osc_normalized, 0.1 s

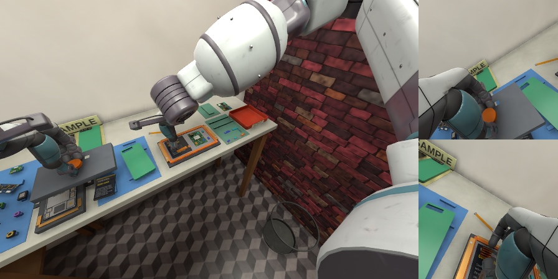R 655 -127 37, 0 0 -100, 99 -12 0, 12, tips 24 35 134, 26 81 135, 9 54 92. L 629 143 118, 2 -3 -100, -100 0 -2, 27, tips 22 -35 154, 34 -83 155, 9 -83 155. Base. Camera 248 -43 427, 60 -38 -70, -53 -85 0

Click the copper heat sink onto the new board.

[0.010, -0.005, -0.007, 0.000, 0.000, 0.000, 0.79, 0.000, 0.000, 0.000, 0.000, 0.000, 0.000, 0.000, 0.000, 0.000, 0.000, 0.000, 0.000, 0.000, 0.000, 0.000, 0.80, 0.000, 0.000, 0.000, 0.000, 0.000, 0.000, 0.000, 0.000, 0.000, 0.000, 0.000, 0.000]
